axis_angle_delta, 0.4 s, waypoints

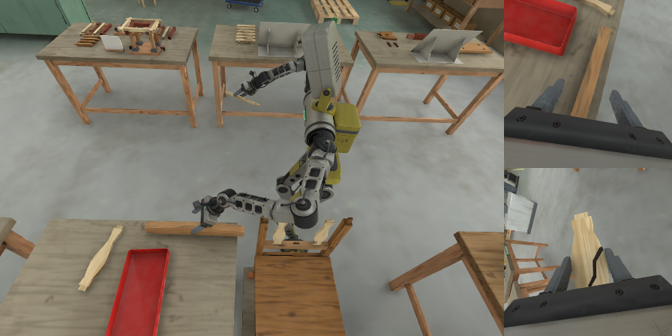R 478 -403 974, 74 -4 -68, -52 -67 -53, 57. L 532 472 945, 66 15 -74, 22 -98 -1, 80. Base. Camera 279 919 1870, 4 -64 -77, -99 -11 4

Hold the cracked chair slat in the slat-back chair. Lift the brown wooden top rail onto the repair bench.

right position: 0.0 0.0 0.0; gripper: 4.7
left position: -0.3 -0.7 1.6; rotation: 0.08 0.00 1.00 25.6
base: 0.0 0.0 0.0
